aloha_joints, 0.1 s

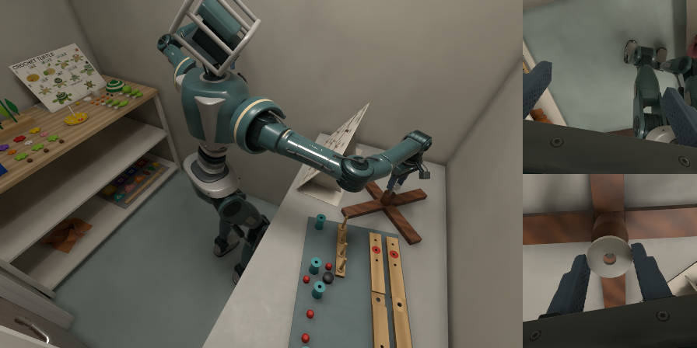R joints 68 72 -69 72 -96 88 100, 455 -548 131, 0 0 -100, -98 20 0, 43. L joints 150 85 -114 125 -65 115 -136, 284 362 351, 1 0 -100, -1 -100 0, 110. Torso joints 432. Base. Camera -358 -762 865, 43 56 -71, 79 -61 0
[2.615, 1.483, -1.998, 2.179, -1.132, 2.013, -2.374, 1.00, 1.183, 1.264, -1.201, 1.255, -1.682, 1.535, 1.743, 0.39, 0.432, 0.000, 0.000, 0.000]

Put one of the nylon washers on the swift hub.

[2.615, 1.483, -1.998, 2.180, -1.132, 2.013, -2.374, 1.00, 1.175, 1.262, -1.203, 1.251, -1.681, 1.524, 1.742, 0.31, 0.432, 0.000, 0.000, 0.000]
